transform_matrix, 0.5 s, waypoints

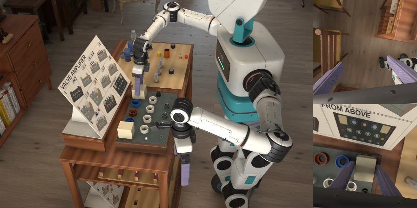R 502 -202 105, 11 -3 -99, -30 -96 0, 62. L 400 441 248, 0 0 -100, 0 -100 0, 128. Base. Camera 546 1246 1233, -7 -76 -65, -99 12 -4
right matrix: 0.949 -0.296 0.109 0.502 -0.295 -0.955 -0.029 -0.202 0.113 -0.005 -0.994 0.105; gripper: 0.062
left matrix: 1.000 0.002 0.000 0.400 0.002 -1.000 -0.001 0.441 0.000 0.001 -1.000 0.248; gripper: 0.128
base: 0.000 0.000 0.000

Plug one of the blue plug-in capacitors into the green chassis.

right matrix: 0.949 -0.296 0.108 0.506 -0.295 -0.955 -0.030 -0.257 0.112 -0.003 -0.994 0.171
